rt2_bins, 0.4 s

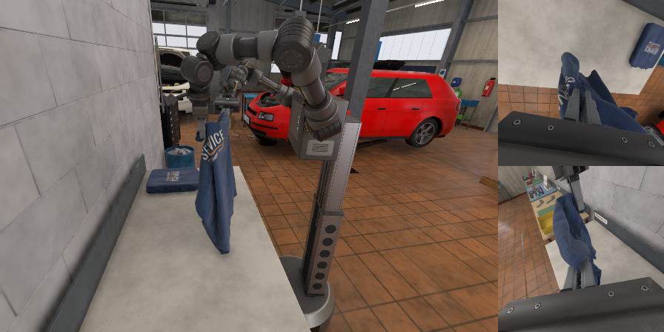R 476 177 581, 12 84 -53, 99 -15 0, 4. L 525 377 577, 1 -25 -97, 21 -95 24, 8. Base. Camera 368 1154 805, -1 -91 -40, -100 -1 4

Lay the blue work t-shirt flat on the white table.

0 136 125 168 117 129 120 255 128 126 122 128 128 128 245 128 128 128
